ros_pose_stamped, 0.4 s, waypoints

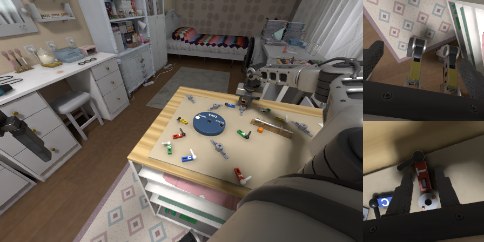R 421 -674 28, 16 -25 -96, -86 -51 -1, 33. L 378 142 228, 0 0 -100, 0 -100 0, 110. Base. Head -34 41. Camera 109 -48 442, 62 -43 -66, -57 -82 0
right_pose: {position: {x: 0.4207, y: -0.6737, z: 0.0278}, orientation: {x: 0.859, y: -0.489, z: 0.131, w: 0.072}}
right_gripper: {position: 0.0332}
left_pose: {position: {x: 0.3777, y: 0.1417, z: 0.2284}, orientation: {x: 1.000, y: 0.000, z: 0.000, w: 0.000}}
left_gripper: {position: 0.1100}
base: {forward: 0.0000, left: 0.0000, turn_left: 0.000}
head: {pan: -0.602, tilt: 0.722}

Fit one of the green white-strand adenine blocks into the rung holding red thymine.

right_pose: {position: {x: 0.4202, y: -0.6744, z: 0.0389}, orientation: {x: 0.859, y: -0.489, z: 0.131, w: 0.072}}
base: {forward: -0.0003, left: 0.0000, turn_left: 0.000}
head: {pan: -0.600, tilt: 0.722}
